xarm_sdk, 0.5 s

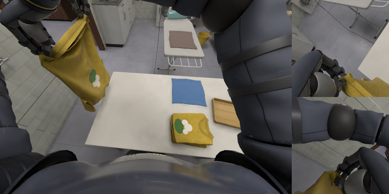R 379 289 461, 2 17 -99, 18 97 17, 0, tips 17 44 122, 21 59 126, 4 57 125, -13 52 122, -28 54 110. L 623 266 477, -12 19 -98, -89 41 19, 0, tips 17 -46 121, 23 -58 126, 4 -55 124, -13 -52 122, -28 -54 110. Base. Head 0 57. Camera 120 0 631, 54 0 -84, 0 -100 0
right.set_servo_cartesian([378.7, 289.1, 460.9, 170.1, -0.8, 169.8])
right.set_gripper_position(0)
right.move_thumb(16.8, 44.4, 121.6)
right.move_index(21.1, 59.0, 125.6)
right.move_middle(3.9, 56.7, 125.1)
right.move_ring(-12.5, 51.8, 122.1)
right.move_little(-27.6, 53.5, 109.6)
left.set_servo_cartesian([623.1, 266.1, 477.4, 169.2, 6.7, -116.2])
left.set_gripper_position(0)
left.move_thumb(17.0, -46.2, 120.9)
left.move_index(22.8, -57.6, 125.5)
left.move_middle(4.4, -54.8, 123.8)
left.move_ring(-12.7, -51.7, 121.8)
left.move_little(-27.6, -53.6, 109.6)
base.move(0.0, 0.0, 0.0)
head.move(0.0, 57.2)

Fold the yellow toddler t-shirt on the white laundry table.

right.set_servo_cartesian([361.4, 300.0, 453.3, 170.1, -0.8, 169.8])
right.move_thumb(18.1, 64.9, 111.5)
right.move_index(20.0, 41.4, 118.4)
right.move_middle(4.1, 49.0, 121.7)
right.move_ring(-12.5, 52.4, 122.0)
right.move_little(-27.5, 53.5, 109.6)
left.set_servo_cartesian([606.8, 277.0, 468.1, 169.2, 6.7, -116.2])
left.move_thumb(18.8, -64.2, 111.8)
left.move_index(20.3, -40.9, 118.6)
left.move_middle(4.9, -50.3, 121.9)
left.move_ring(-12.7, -52.3, 121.7)
left.move_little(-27.5, -53.6, 109.6)
head.move(-0.1, 57.2)
